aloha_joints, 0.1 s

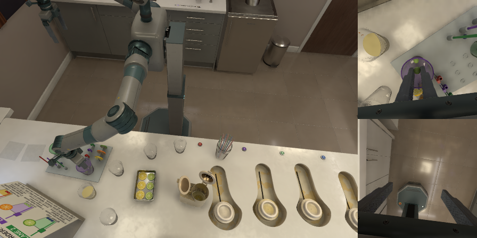R joints 112 12 -90 79 -70 98 -112, 621 1 396, 0 0 -100, 0 -100 0, 128. L joints 37 105 -65 98 99 -61 -127, 330 730 94, 0 0 -100, 86 -51 0, 17. Torso joints 845. Base. Camera -222 1100 1202, 4 -55 -83, -100 -9 1
[0.638, 1.825, -1.141, 1.704, 1.728, -1.066, -2.215, 0.13, 1.952, 0.214, -1.578, 1.381, -1.218, 1.710, -1.951, 1.00, 0.845, 0.000, 0.000, 0.000]

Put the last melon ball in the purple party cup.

[0.620, 1.799, -1.173, 1.692, 1.710, -1.015, -2.207, 0.11, 1.952, 0.215, -1.578, 1.383, -1.218, 1.710, -1.950, 1.00, 0.845, 0.000, 0.000, 0.000]
